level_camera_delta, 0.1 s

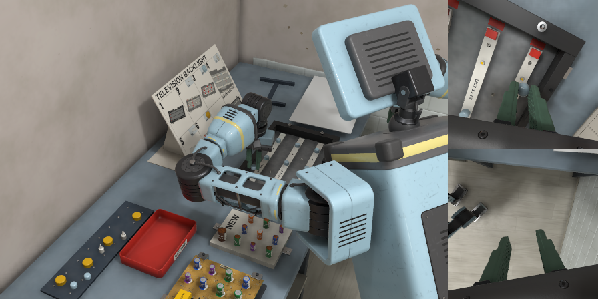R 548 882 1367, 0 100 1, 12 -1 99, 36. L 98 957 1244, 0 100 0, -97 0 24, 15. Base. Camera 1025, 0 59 81, 100 -1 0

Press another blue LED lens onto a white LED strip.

R500500500 L503507502500500500485 B500500500
